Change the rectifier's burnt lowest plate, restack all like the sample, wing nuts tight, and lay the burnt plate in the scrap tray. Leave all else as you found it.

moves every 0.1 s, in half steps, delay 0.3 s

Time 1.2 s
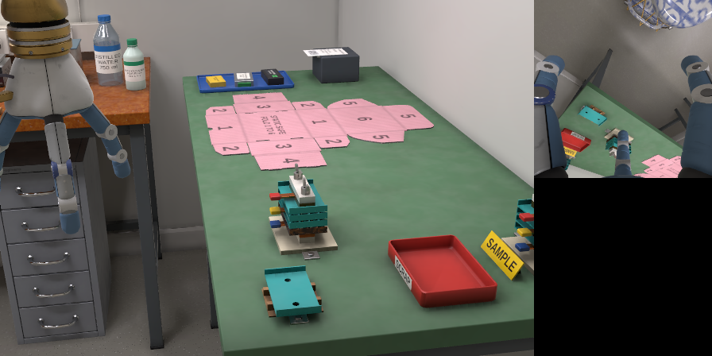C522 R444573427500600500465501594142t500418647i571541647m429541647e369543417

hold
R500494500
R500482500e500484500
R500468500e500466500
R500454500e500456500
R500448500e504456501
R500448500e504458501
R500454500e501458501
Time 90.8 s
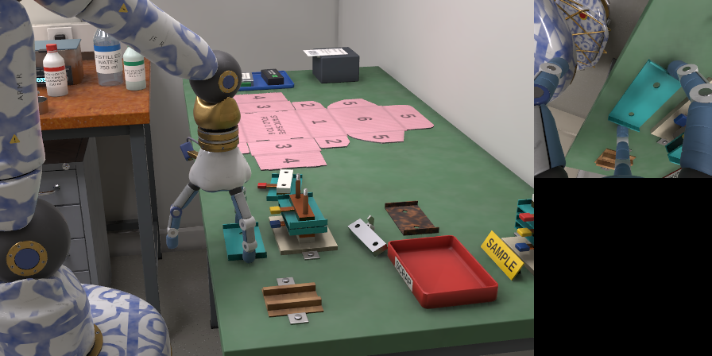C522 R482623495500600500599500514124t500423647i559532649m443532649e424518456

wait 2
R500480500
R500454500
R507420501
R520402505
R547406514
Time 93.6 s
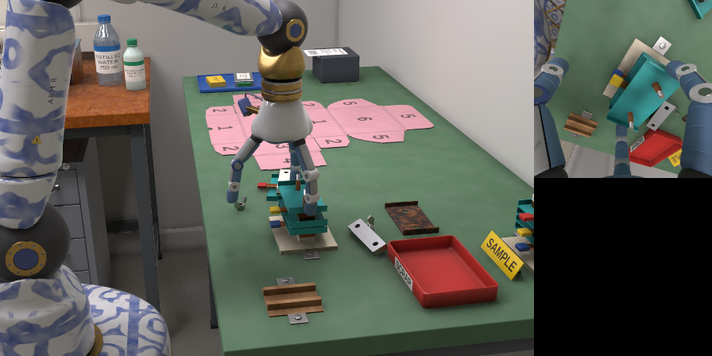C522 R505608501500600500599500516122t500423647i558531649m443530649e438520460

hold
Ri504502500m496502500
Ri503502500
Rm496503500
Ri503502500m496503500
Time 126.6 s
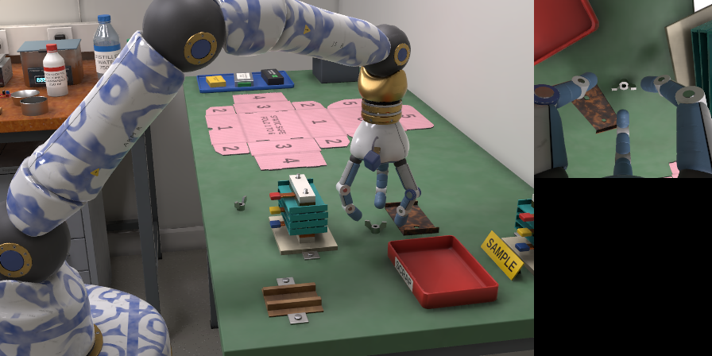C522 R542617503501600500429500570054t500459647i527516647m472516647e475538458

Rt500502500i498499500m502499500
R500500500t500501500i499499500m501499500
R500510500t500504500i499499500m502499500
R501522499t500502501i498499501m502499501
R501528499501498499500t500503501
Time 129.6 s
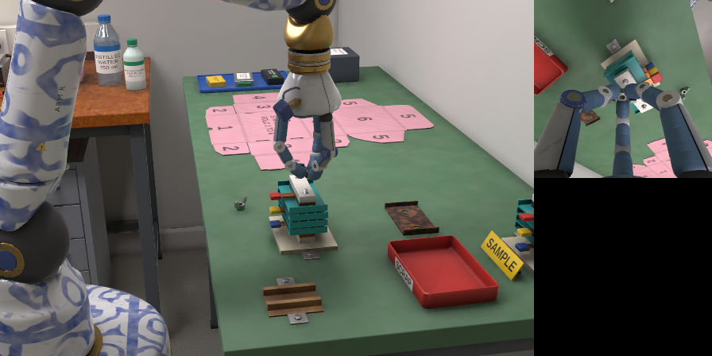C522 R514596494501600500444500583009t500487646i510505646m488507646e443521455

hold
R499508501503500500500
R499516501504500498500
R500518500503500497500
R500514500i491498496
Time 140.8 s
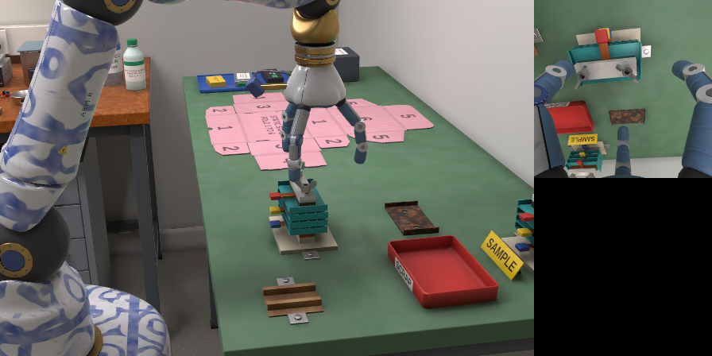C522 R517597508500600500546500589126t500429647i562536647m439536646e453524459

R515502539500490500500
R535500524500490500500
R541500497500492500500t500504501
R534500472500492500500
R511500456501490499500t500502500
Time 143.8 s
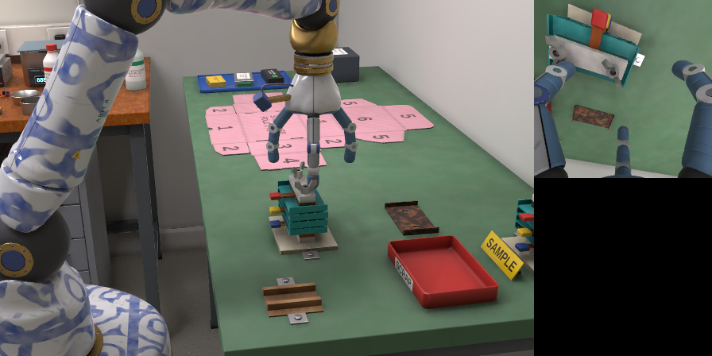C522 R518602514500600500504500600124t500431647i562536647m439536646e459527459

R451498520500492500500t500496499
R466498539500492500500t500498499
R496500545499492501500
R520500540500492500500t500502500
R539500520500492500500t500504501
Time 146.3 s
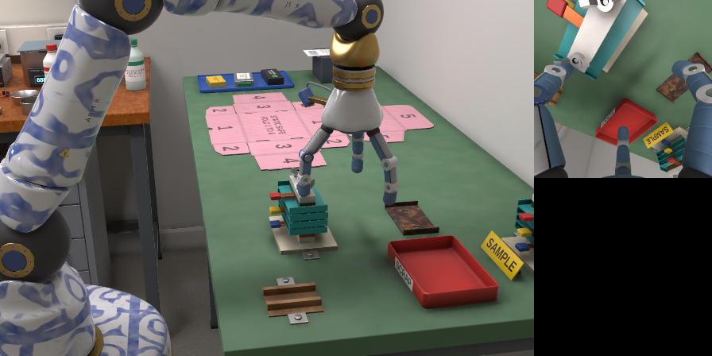C522 R530602493500600501599500515126t500429647i562536647m439536646e457526458

R447498469500620500500
R440498479499622501500t500494498
R440498491499622501500
R443498502499622501500
R445498517500622500500
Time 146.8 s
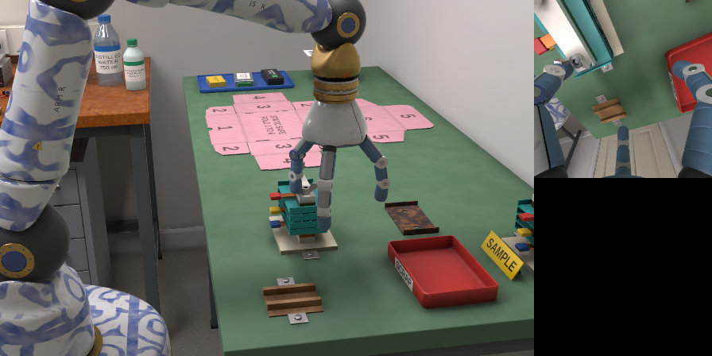C522 R521602480501600500563500422126t500429647i562536647m439536646e445521456

R451500528500614500500
R472500524501576501500t500491498
R493500513501534501500
Rt500489497
Rt500488497
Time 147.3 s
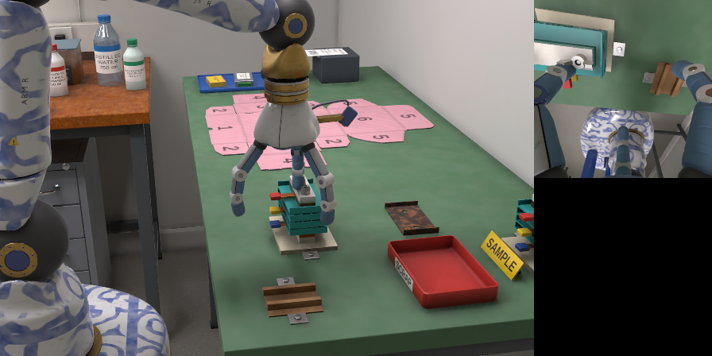C522 R505602481501600500467500406124t500431647i562536647m439536646e430518455

R507498501
R501496501t500487497
R494490500
R494468503500502500500t500487496
R500446506500490500500t500491497
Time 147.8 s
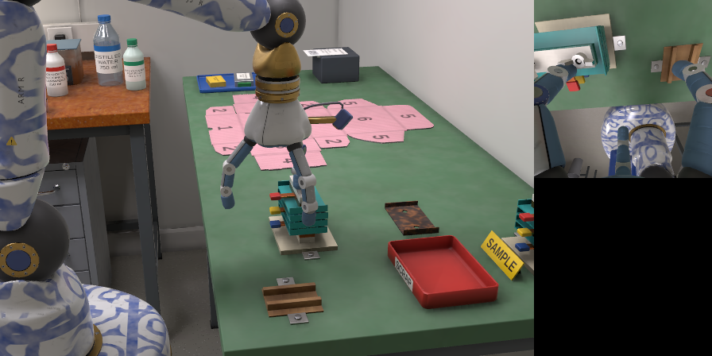C522 R503602482500600500455500411124t500431647i562536647m439536646e429518455

R505446515500458500500t500499499
R505458527500422500500t500508502
R507478537501398501500t500509503
R506496541501390501500t500507502
R506506541500388500500
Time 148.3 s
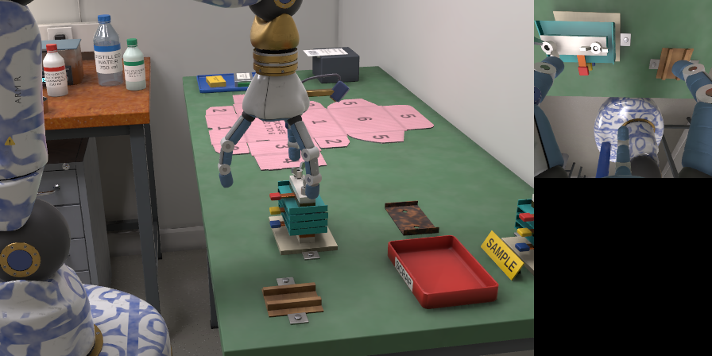C522 R503592484501600500473500404132t500420644i562536647m439536646e427518455

R505506538500386500500
R505506538501386501500
R507506539503386500500
R506506541501386499500
R506506541501386499500
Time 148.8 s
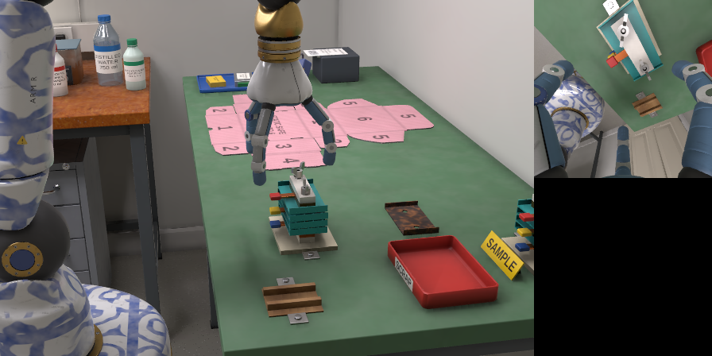C522 R504591494500600500566500425126t500429646i562536647m439536646e432519457

R507506539500386500500
R507506539500386500500
R507506539501386501500e531506505
R507506539501386501500
R507506539500386500500
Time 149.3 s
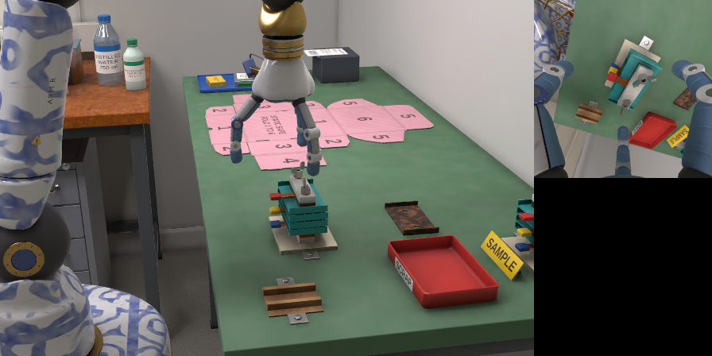C522 R506593505500600500598500518126t500429646i562536647m439536646e437520460

R504506539501386499500
R504504539500386500500
R507504537500390500500
R505506532501408501500
R504504523501432501500
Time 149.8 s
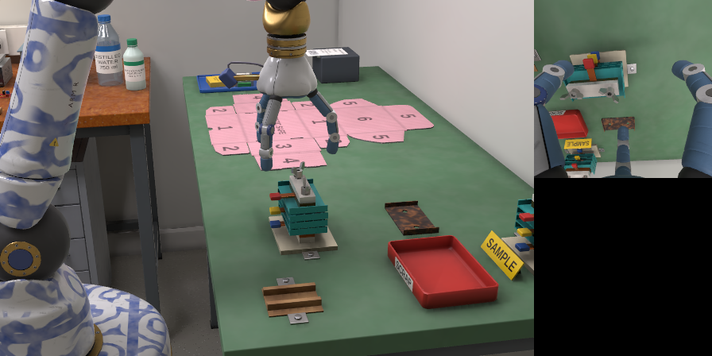C522 R507595515500600500536500593126t500429646i562536647m439536646e445522462

R502500513500462500500
R500500506
hold
hold
R499508501
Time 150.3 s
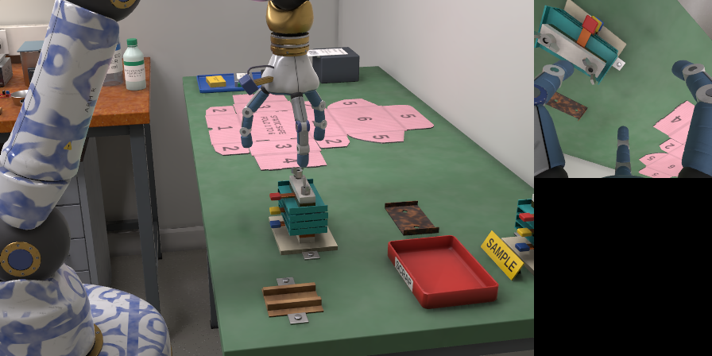C522 R508595522500600500475500597126t500429646i562536647m439536646e451524464

R497516503
R497528503
R496532502501500499500
R479524502501496499500
R461508507500494500500
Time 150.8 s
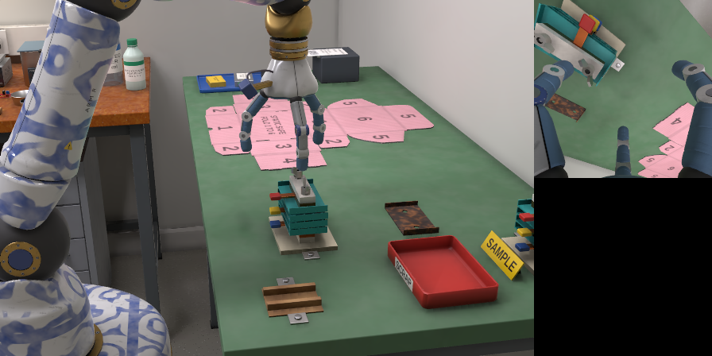C522 R508598522500600500475500597126t500429646i562536647m439536646e452524464

R461500524500492500500
R479498540500490500500t500502501
R506500544501490501500
R528500534501492501500t500505501
R541500509500492500500
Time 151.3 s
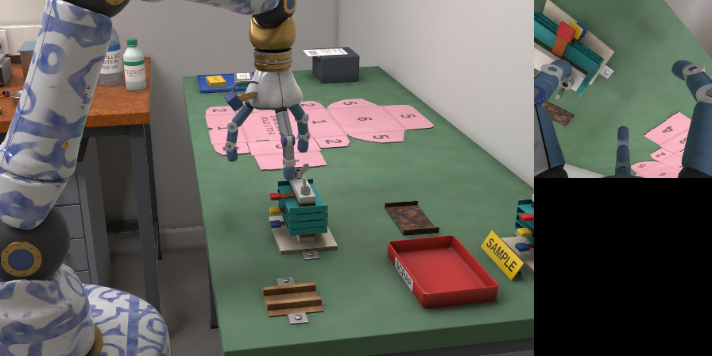C522 R502602525501600500470500595128t500426646i562536647m439536646e449523464

R543500480500490500500t500503501
R523500458501490499500
R498500449501490499500t500498500
R472500457500490500500t500496499
R452500472499490501500t500495499
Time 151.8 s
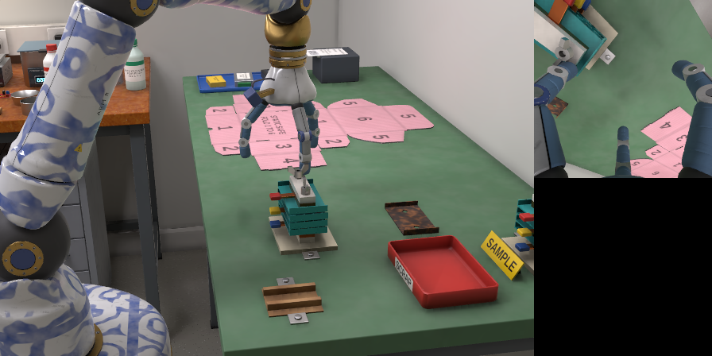C522 R509602528500600500463500593123t500433647i562536647m439536646e456527467

R448498500500492500500t500496499
R456498527500492500500t500498499
R480500545499492501500
R507500545499492501500
R531500529500492500500t500504501
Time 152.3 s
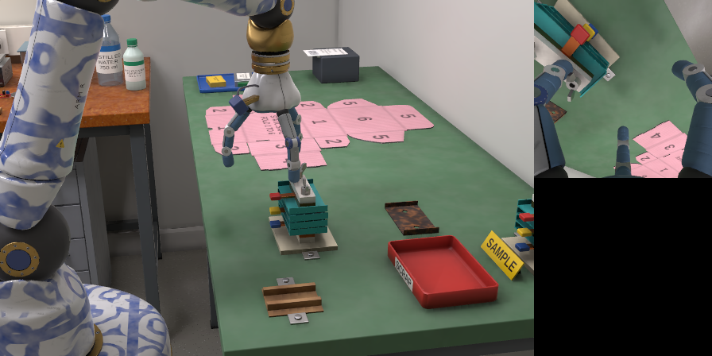C522 R500602522501600501455500589128t500427646i562536647m439536646e447522462

R547498508501490499500t500505501
R542500479500488500500t500502501
R525500455500490500500
R496500449501490499500t500497500
R472500454500490500500
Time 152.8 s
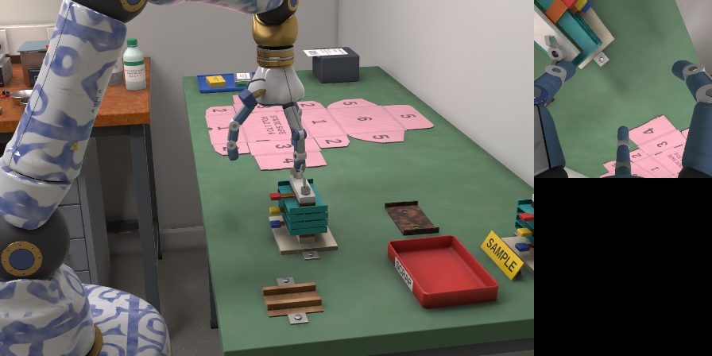C522 R504602528500600500449500586124t500431647i562536647m439536646e453525466

R452500475500492500500t500495499
R448500500500492500500
R460500528500492500500
R482498543499492501500
R508500541499492501500t500503500
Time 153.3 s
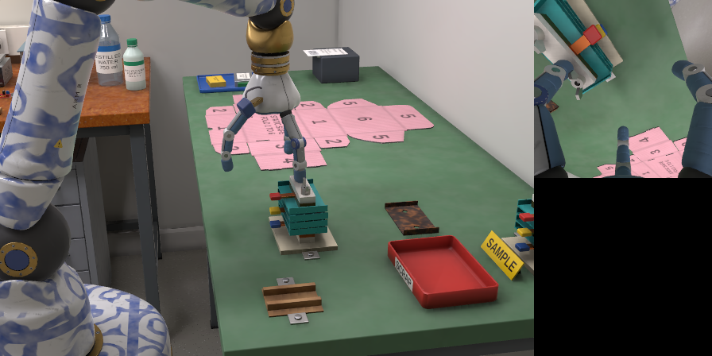C522 R500602519501600500441500581127t500427646i562536647m439536646e446522461

R532498530500492500500t500505501
R547500506501488499500t500504501
R545502479501488501500e524508489
R521500457501490501500e496496477
R498500446500490500500t500497499e469486474
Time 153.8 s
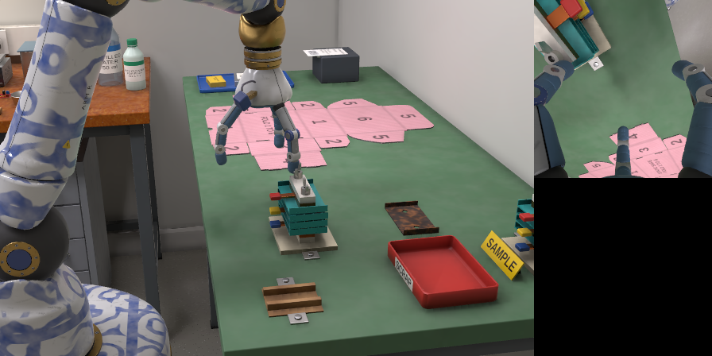C522 R499602527500600500436500577125t500430647i562536647m439536646e449523464

R470498456501492499500t500496499
R452498472500492500500t500495499
R451500503500492500500
R460500525499492501500
R484500540499492501500
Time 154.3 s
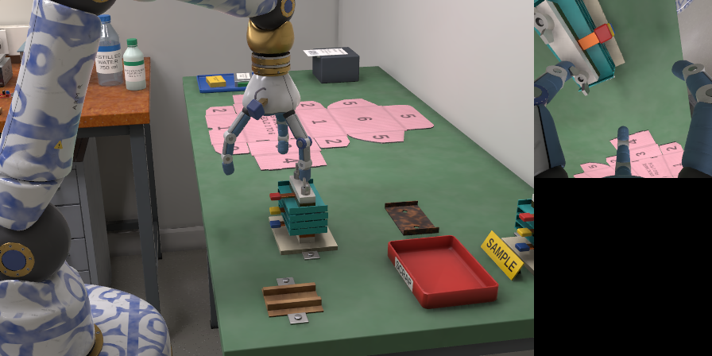C522 R500602518500600501429500571126t500429647i562536647m439536646e446522460

R507500542500492500500t500504501
R526500527t500505501
R534500510500496500500
R525500496
hold
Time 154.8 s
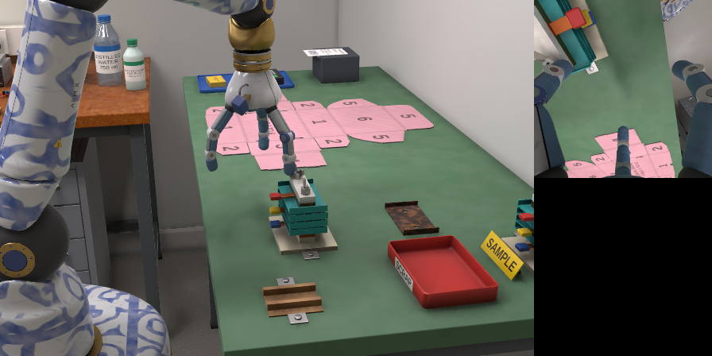C522 R495602524500600500425500566127t500428646i562536647m439536646e444521461

Rt500497499
hold
R507500501500506500500t500496499
R530498515500546500500t500495499
R560498526500588500500
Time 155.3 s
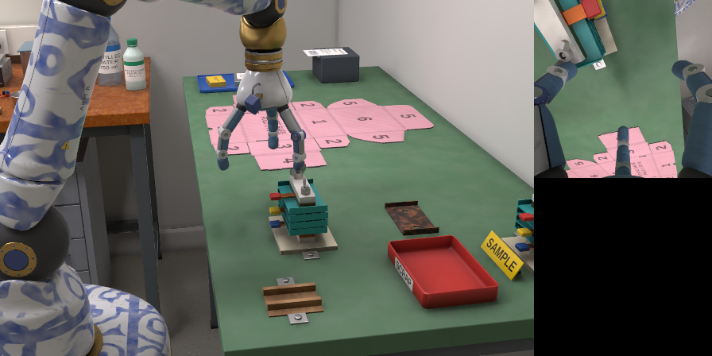C522 R499602525500600500424500565124t500432647i562536647m439536646e448523462

R577500520500612500500t500494499
R579500506500618500500t500494499
R577500488501618499500t500494499
R575500472500618497500t500493499
R566500455499618499500
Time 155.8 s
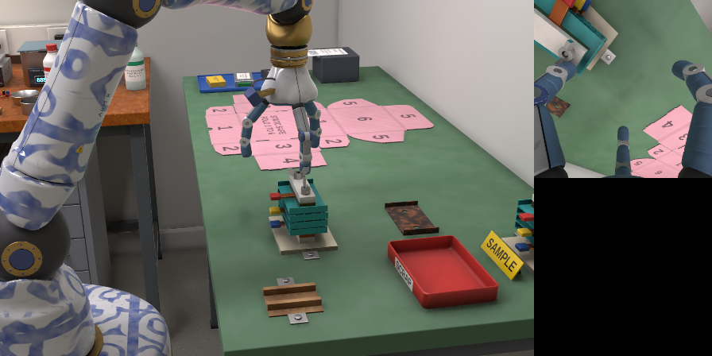C522 R510602529499600500476500597124t500431647i562536647m439536646e457527466

R555500444499618499500
R540500434500618497500t500492498
R527500427500618497500
R509500423500618500500t500491498
R493500422500618500500
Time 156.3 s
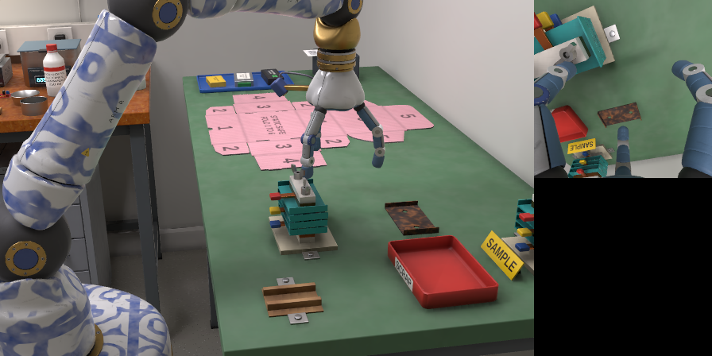C522 R527602520500600500572500569124t500431647i562536647m439536646e463531470

R475500427499618499500t500489498
R461500433497618500500
R449500444499618501500t500487497
R439502457499618501500
R430500473497618500500t500485496
